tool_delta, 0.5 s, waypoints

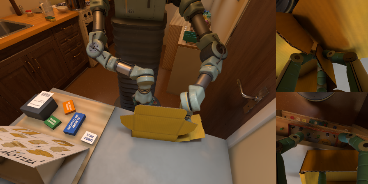R 43 614 469, 0 100 4, 81 3 -59, 82, tips 0 -50 147, 41 24 147, -42 26 146. L 211 622 323, -2 100 -2, 98 1 -21, 0, tips 0 9 143, 5 -5 143, -5 -4 142. Base. Camera 649, 2 72 70, 100 -3 0

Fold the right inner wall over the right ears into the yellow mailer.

R482485503502495448505t500500501i503501500m495500500 L503502511499503500512t500484490i479513483m520513483 B500500500
